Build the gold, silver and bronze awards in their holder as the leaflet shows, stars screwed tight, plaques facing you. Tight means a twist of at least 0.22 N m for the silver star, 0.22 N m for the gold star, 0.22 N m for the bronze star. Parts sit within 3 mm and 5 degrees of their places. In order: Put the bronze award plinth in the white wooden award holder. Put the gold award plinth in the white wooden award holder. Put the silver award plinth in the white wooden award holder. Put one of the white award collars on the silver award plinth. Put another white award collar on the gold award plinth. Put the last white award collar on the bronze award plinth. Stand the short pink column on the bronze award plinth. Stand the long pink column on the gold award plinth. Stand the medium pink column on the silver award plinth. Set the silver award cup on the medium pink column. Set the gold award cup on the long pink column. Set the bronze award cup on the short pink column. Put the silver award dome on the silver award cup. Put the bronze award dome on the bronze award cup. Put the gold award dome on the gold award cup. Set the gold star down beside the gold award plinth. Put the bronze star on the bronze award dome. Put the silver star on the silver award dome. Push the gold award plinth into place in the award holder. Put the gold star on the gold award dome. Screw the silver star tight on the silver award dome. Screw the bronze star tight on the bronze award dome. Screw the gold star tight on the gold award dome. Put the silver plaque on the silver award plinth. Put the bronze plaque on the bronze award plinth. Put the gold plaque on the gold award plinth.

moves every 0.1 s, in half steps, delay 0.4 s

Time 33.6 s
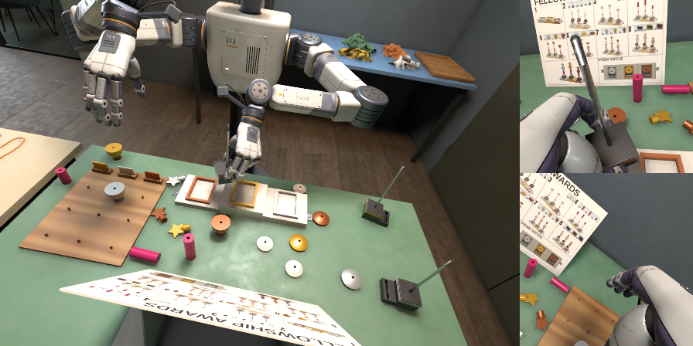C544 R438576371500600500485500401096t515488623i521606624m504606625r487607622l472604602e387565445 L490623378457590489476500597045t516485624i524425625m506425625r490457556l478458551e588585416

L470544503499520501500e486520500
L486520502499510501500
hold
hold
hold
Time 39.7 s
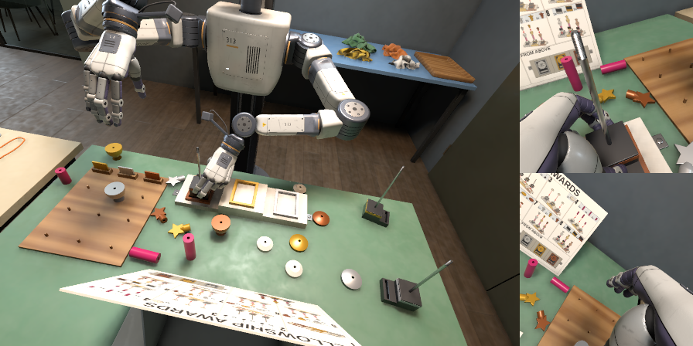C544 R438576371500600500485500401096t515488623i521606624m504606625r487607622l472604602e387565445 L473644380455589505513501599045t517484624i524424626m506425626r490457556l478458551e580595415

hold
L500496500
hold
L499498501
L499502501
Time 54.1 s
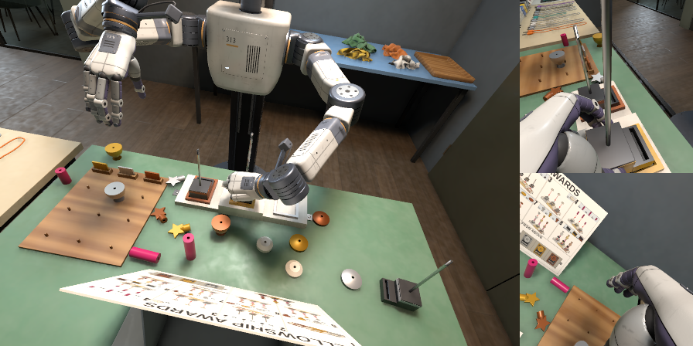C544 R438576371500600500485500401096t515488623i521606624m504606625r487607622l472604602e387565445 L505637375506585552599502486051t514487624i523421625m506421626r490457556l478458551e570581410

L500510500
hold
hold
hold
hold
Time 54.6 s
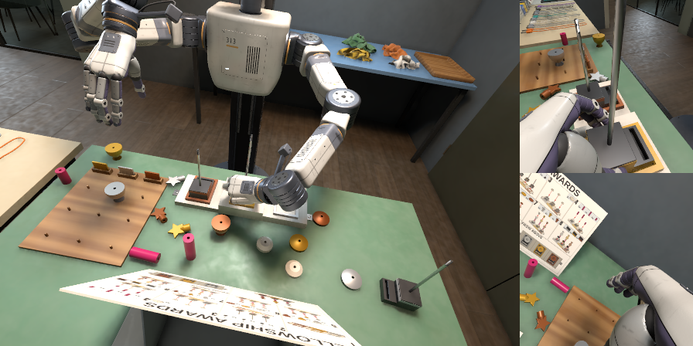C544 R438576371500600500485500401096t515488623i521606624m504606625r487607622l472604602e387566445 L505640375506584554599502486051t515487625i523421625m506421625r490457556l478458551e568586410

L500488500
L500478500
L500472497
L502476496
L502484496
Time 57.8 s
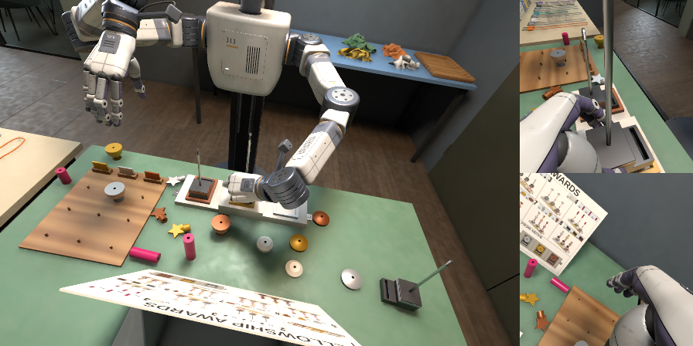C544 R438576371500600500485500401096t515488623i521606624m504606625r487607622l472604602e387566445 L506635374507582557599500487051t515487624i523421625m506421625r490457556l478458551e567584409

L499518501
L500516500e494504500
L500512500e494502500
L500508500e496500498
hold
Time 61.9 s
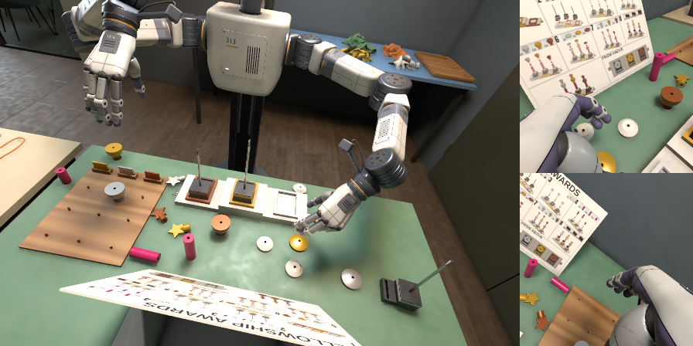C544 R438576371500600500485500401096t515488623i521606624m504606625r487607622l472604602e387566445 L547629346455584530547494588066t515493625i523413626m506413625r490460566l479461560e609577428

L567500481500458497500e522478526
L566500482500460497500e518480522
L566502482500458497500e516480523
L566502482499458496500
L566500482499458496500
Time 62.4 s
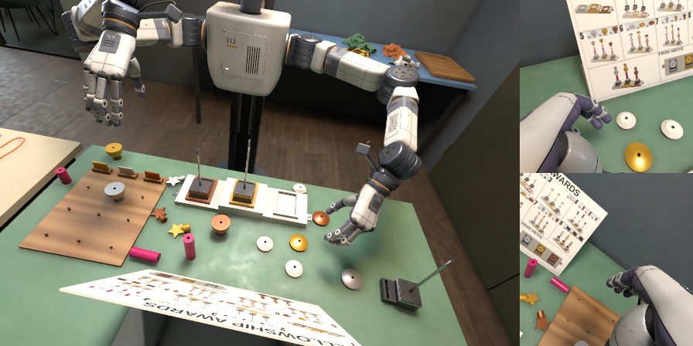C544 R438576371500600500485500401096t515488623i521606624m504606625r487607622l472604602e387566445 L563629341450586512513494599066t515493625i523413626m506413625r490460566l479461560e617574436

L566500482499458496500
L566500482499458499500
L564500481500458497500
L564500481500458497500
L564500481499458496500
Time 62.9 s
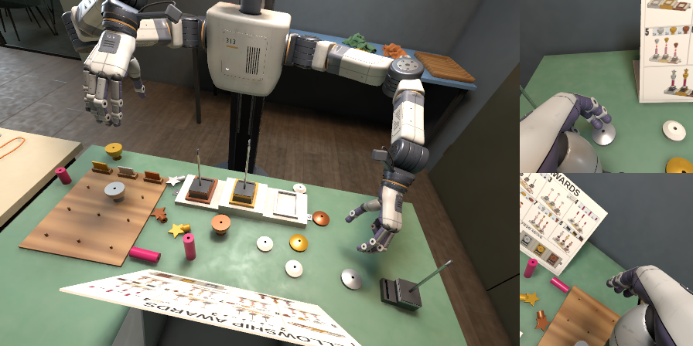C544 R438576371500600500485500401096t515488623i521606624m504606625r487607622l472604602e387566445 L579629336451587494478494597066t515493625i523413626m506413625r490460566l479461560e620570440

L563500482499458496500
L563502482500458497500
L560502479500458497500
L557506476500458497500
L550510472499458496500
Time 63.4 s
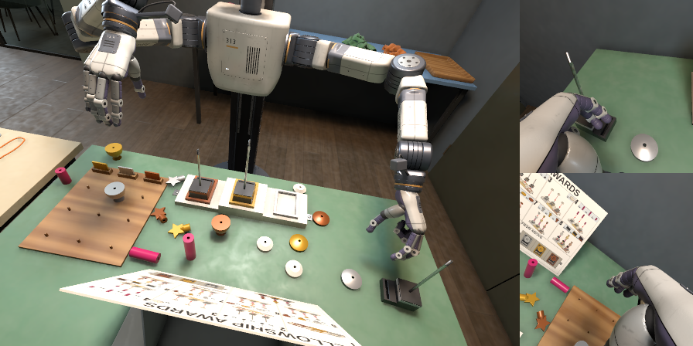C544 R438576371500600500485500401096t515488623i521606624m504606625r487607622l472604602e387566445 L595629331458588477446496584066t515493625i523413626m506413625r490460566l479461560e621567442

L542514466499456496500
L532520458500456497500
L518526450500458497500
L506534442500460497500
L495534445499464496500
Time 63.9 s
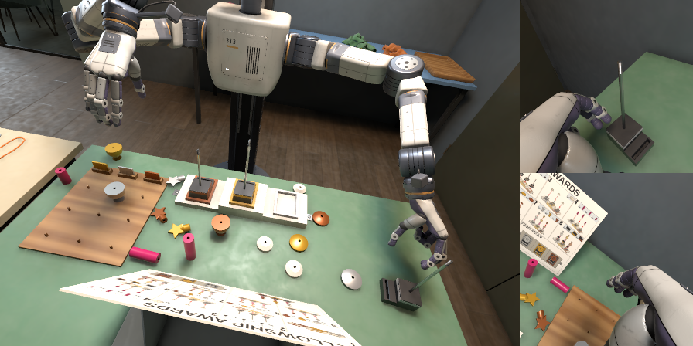C544 R438576371500600500485500401096t515488623i521606624m504606625r487607622l472604602e387566445 L609630325470589464421498561066t515493625i523413626m506412625r490460566l479461560e618567438

L489530456500472497500
L490520471500482497500
hold
hold
hold
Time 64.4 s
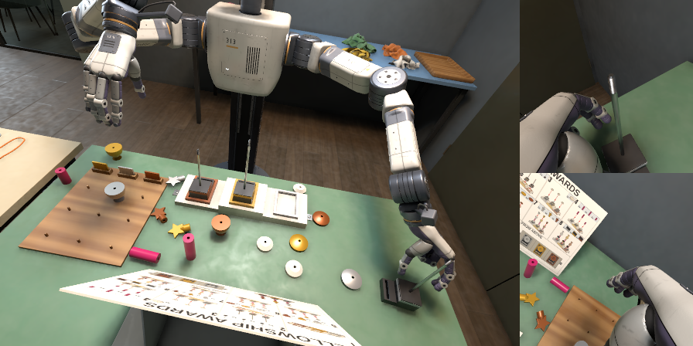C544 R438576371500600500485500401096t515488623i521606624m504606625r487607622l472604602e387566445 L613637312485589457405500532066t515493625i523413626m506412625r490460566l479461560e602572423

L501500499
hold
hold
L499512501
L499524501
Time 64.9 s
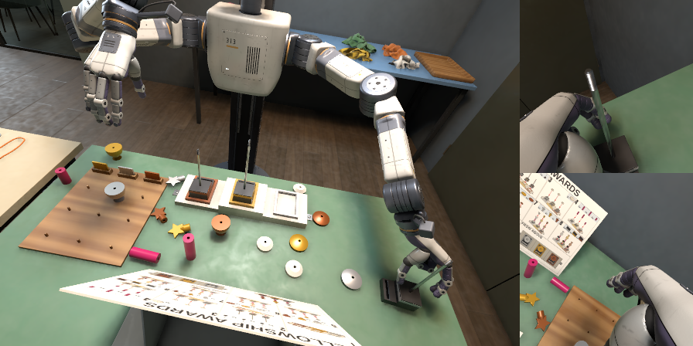C544 R438576371500600500485500401096t515488623i521606624m504606625r487607622l472604602e387566445 L612639310488589456404500527066t515493625i523413626m506412625r490460566l479461560e595576418

L499540499
L499546499
L499542499
L500530500t500496500i500504500m500505500
L500518500
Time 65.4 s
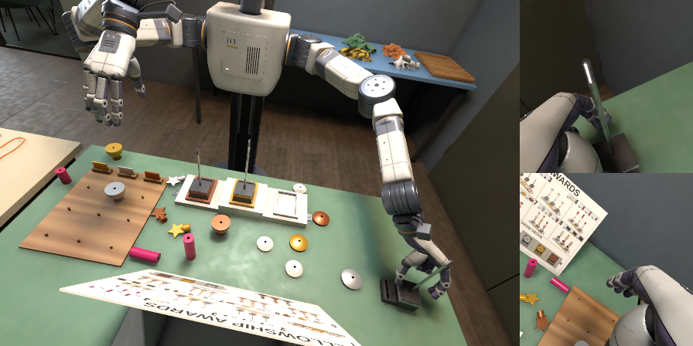C544 R438576371500600500485500401096t515488623i521606624m504606625r487607622l472604602e387566445 L612642310488589456404500527066t515493625i523413626m506412625r490460566l479461560e594577418

L500512500t500496500i500504500m500505500
L500506500t500496500i500504500m500505500
Lt500496500i500505500m500505500
Lt500496500i500505500m500505500
Lt500496500i500505500m500505500
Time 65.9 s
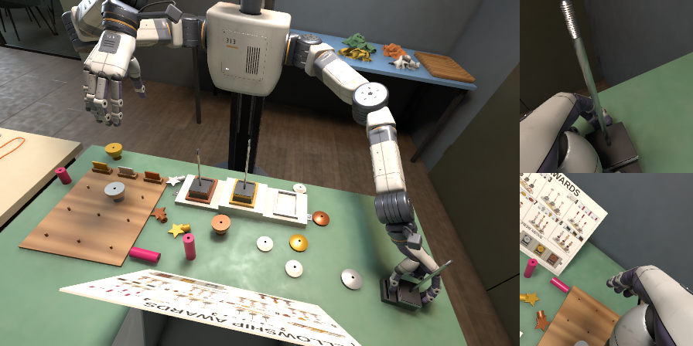C544 R438576371500600500485500401096t515488623i521606624m504606625r487607622l472604602e387566445 L612650310488589456404500527059t515490625i523416626m506417625r490460566l479461560e592582417

Lt500496500i500505500m500501500
Lt500501500i500502500
Lt500493499i500503499m500504499r500500499l500500499
Lt501484498i499507499m500509498r500500497l501500497
Lt501478496i499511498m500512497
Lm500511497r500500497l501499497
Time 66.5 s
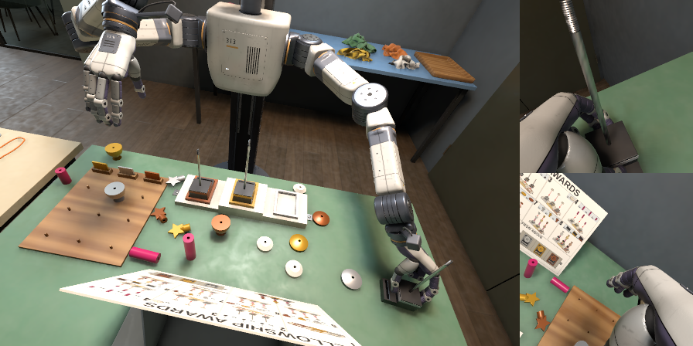C544 R438576371500600500485500401096t515488623i521606624m504606625r487607622l472604602e387566445 L612650310488589456404500527048t515486625i524423626m506422626r490460566l479461560e592583417

L500498500t501478495i499512498m500513497r500500497l501500497
L500492500r500500497l500500498
L499478501r500500497l500500498
L493462507500504500500e522464509
L475458526500516500500t503478495r500499497l500499498e554444528
L455466551501530501500e583446553
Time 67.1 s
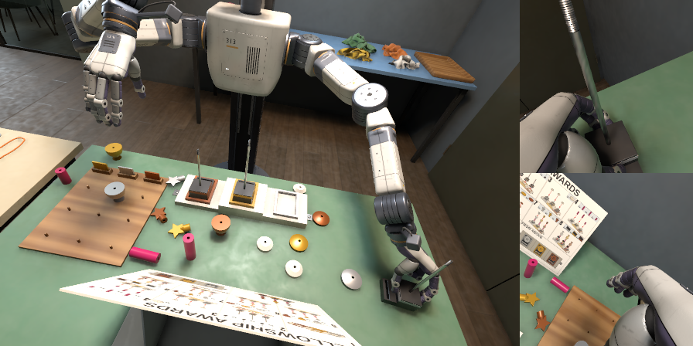C544 R438576371500600500485500401096t515488623i521606624m504606625r487607622l472604602e387566445 L612650310488589456404500527045t515483624i523424625m506424625r490460561l479461555e592583417

L440476568500540503500e594464565
L436478569500542503500r499499499l500499498
L434480567500544500500
L433480566500544500500
L433482569500544500500r500499499
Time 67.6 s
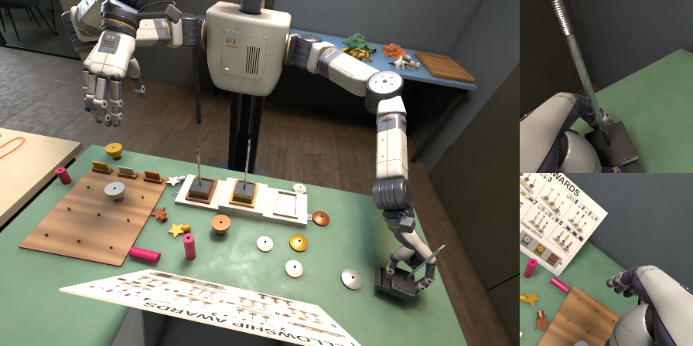C544 R438576371500600500485500401096t515488623i521606624m504606625r487607622l472604602e387566445 L606644316483589459408500539045t515484624i523424625m506424626r490459558l479460553e601575422

L433480569500544503500
L434480567500544503500e537492545
L433482566501542501500e531492542
L433482566500542500500e527490540
L433484566500542500500
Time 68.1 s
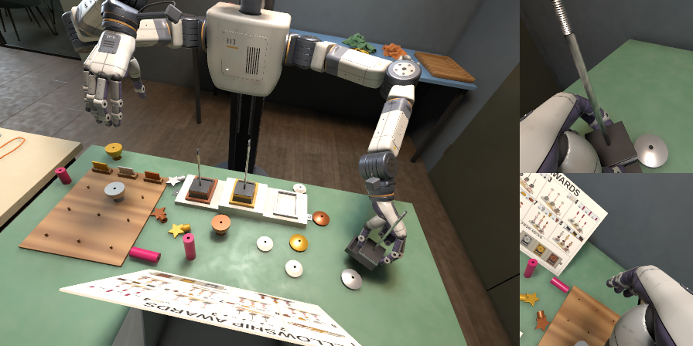C544 R438576371500600500485500401096t515488623i521606624m504606625r487607622l472604602e387566445 L590640332470589467427501568045t515484624i523424625m506424626r490458556l478459551e617570436

L434482565501544501500
L433482566501544501500
L433482566501544501500
L430484563500542500500t504477496r500499500
L426492556500542500500
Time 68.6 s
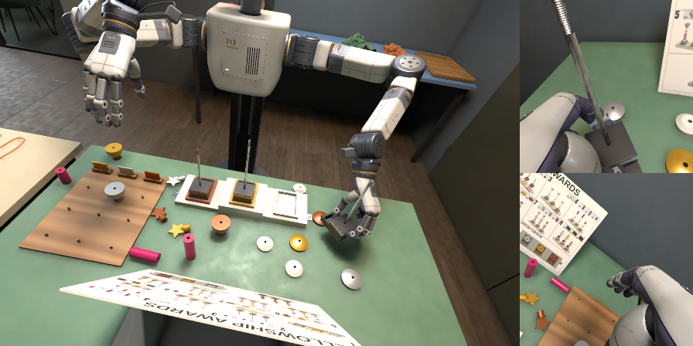C544 R438576371500600500485500401096t515488623i521606624m504606625r487607622l472604602e387566445 L573636349460589479455500589045t515484624i523424625m506424626r490458556l478459551e625569447

L421502550500542500500
L415518539501540501500
L417526526501536501500
L432526515501528501500
L453518509500518500500
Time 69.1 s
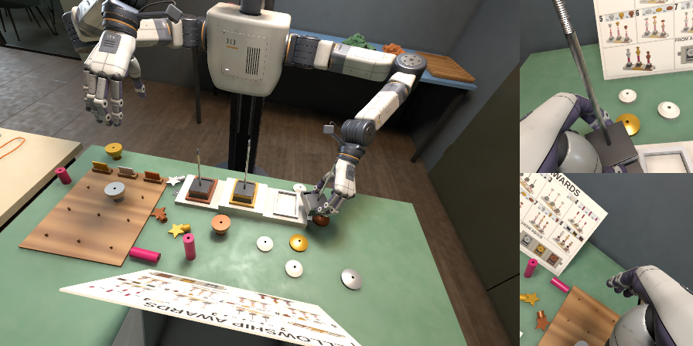C544 R438576371500600500485500401096t515488623i521606624m504606625r487607622l472604602e387566445 L556634364455589495489500599045t516484624i523424625m506425626r490457556l478459551e628569452

L476510504500510500500
Lt501477495m499511496
hold
hold
L500498503499500501500
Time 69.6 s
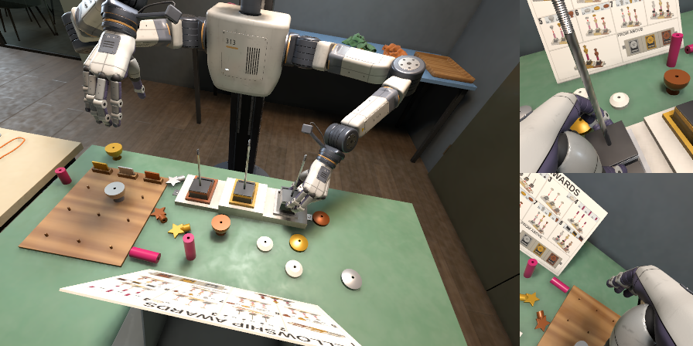C544 R438576371500600500485500401096t515488623i521606624m504606625r487607622l472604602e387566445 L540639370455589506513500599045t516484624i523424625m506425626r490457556l478459551e623569444

L500500503497502500500
L500500503496502498500
L499502501497502497500
L499506501
L499514501
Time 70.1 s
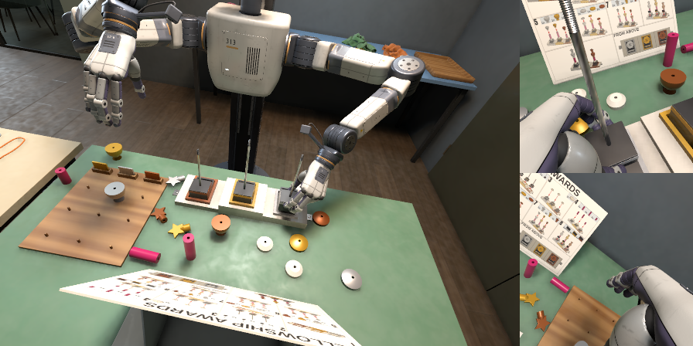C544 R438576371500600500485500401096t515488623i521606624m504606625r487607622l472604602e387566445 L540640370455589506515500599045t515484624i523424625m505425625r490457556l478459551e623569444

L501516501
L500514500
hold
hold
hold
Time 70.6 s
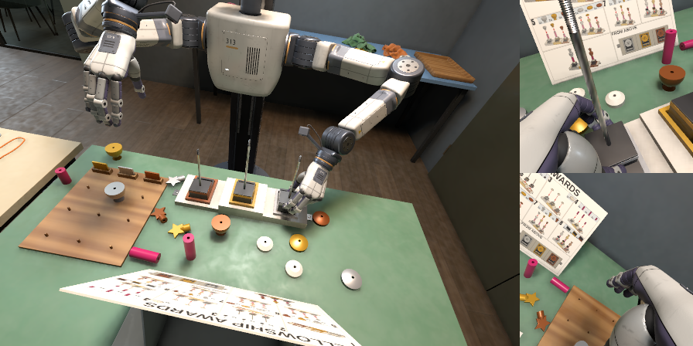C544 R438576371500600500485500401096t515488623i521606624m504606625r487607622l472604602e387566445 L539642370456590506516501599045t516484624i523424625m505425625r490457556l478459551e623570443

L500500503t501483497i500508499m500508498
Lt500494500i500503500m500503500
Lt500501500i500499500m500499500
L500498500499500499500t500503500i500497500m500497500
Lt500505500i500495500m500495500
Lt500508500i500491500m500491500r500501502l500500503
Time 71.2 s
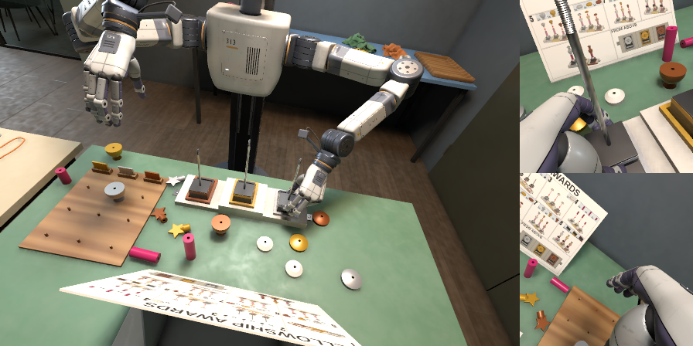C544 R438576371500600500485500401096t515488623i521606624m504606625r487607622l472604602e387566445 L539644370456590505516502599045t516484624i523424625m505424625r490457556l478459551e622571443

Lt500506500i500494500m500493500r500502506l500501503
Lt500502500r500501504l501502506
L500500500m501500500l500501504
L500490500r500500502l500500503
L500480500l500500502
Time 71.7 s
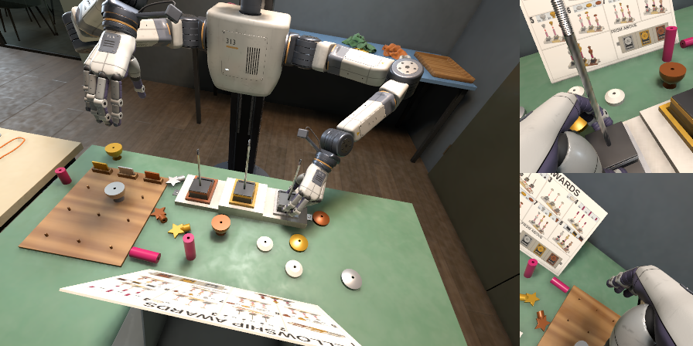C544 R438576371500600500485500401096t515488623i521606624m504606625r487607622l472604602e387566445 L539643370457590505516502599057t515490625i523418626m506418626r490457557l478459551e622571443

L500474500r500500502
L500476500r500500502
L500484500r500500502l501500501
Lr500500502
hold
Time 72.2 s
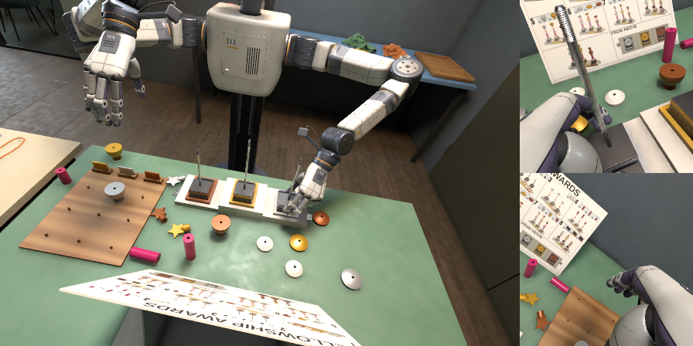C544 R438576371500600500485500401096t515488623i521606624m504606625r487607622l472604602e387566445 L539642370457590505516502599062t515492625i523415626m506415626r490459562l478460557e623571443

Lr500501501l500500501
Lr500501501
Li500499500
Lt499505501i498494501m499511496
Lt499512500i495486500m498531480
Lt500517499i494485499m499537462
Lt501515498i494487498m501527459
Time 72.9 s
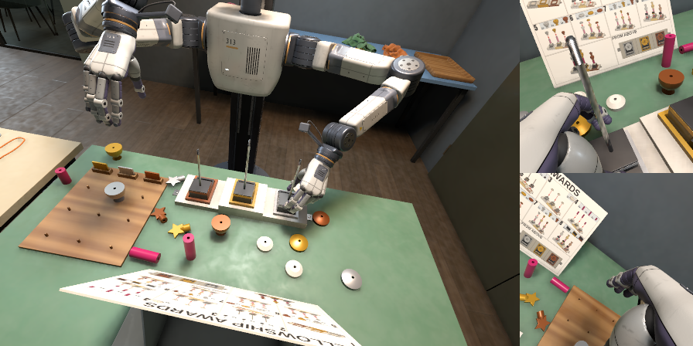C544 R438576371500600500485500401096t515488623i521606624m504606625r487607622l472604602e387566445 L539638370457590505516502599062t515492625i523415626m506415626r490460566l479461560e623570444

hold
Lt500503499
Lm500501494
hold
Lm500500497
